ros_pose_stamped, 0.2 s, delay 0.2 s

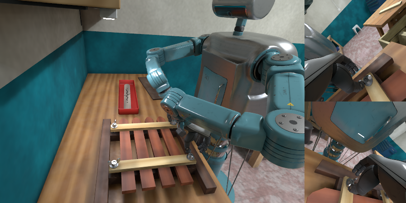R 325 62 87, 0 1 -100, -92 38 0, 35, tips 9 22 124, 21 73 125, 4 72 125. L 321 255 86, 0 0 -100, 100 -3 0, 36, tips 15 -21 124, 21 -72 125, 4 -72 125. Base. Camera 614 653 520, -24 -85 -47, -97 23 8
right_pose: {position: {x: 0.3253, y: 0.0618, z: 0.0867}, orientation: {x: -0.557, y: 0.831, z: 0.003, w: 0.004}}
right_gripper: {position: 0.0354}
right_thumb: {thumb_x: 0.0095, thumb_y: 0.0220, thumb_z: 0.1239}
right_index: {index_x: 0.0209, index_y: 0.0727, index_z: 0.1255}
right_middle: {middle_x: 0.0039, middle_y: 0.0720, middle_z: 0.1252}
left_pose: {position: {x: 0.3212, y: 0.2547, z: 0.0859}, orientation: {x: 0.719, y: 0.695, z: 0.001, w: 0.000}}
left_gripper: {position: 0.0363}
left_thumb: {thumb_x: 0.0148, thumb_y: -0.0209, thumb_z: 0.1242}
left_index: {index_x: 0.0210, index_y: -0.0720, index_z: 0.1254}
left_middle: {middle_x: 0.0043, middle_y: -0.0725, middle_z: 0.1251}
base: {forward: 0.0000, left: 0.0000, turn_left: 0.000}

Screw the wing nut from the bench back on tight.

right_pose: {position: {x: 0.3232, y: 0.0574, z: 0.0864}, orientation: {x: -0.555, y: 0.832, z: 0.001, w: 0.003}}
right_gripper: {position: 0.0391}
right_thumb: {thumb_x: 0.0176, thumb_y: 0.0181, thumb_z: 0.1244}
right_middle: {middle_x: 0.0039, middle_y: 0.0722, middle_z: 0.1253}
left_pose: {position: {x: 0.3182, y: 0.2546, z: 0.0865}, orientation: {x: 0.720, y: 0.694, z: -0.001, w: -0.002}}
left_gripper: {position: 0.0213}
left_thumb: {thumb_x: 0.0141, thumb_y: -0.0300, thumb_z: 0.1225}
left_index: {index_x: 0.0210, index_y: -0.0718, index_z: 0.1252}
base: {forward: 0.0000, left: 0.0002, turn_left: 0.000}
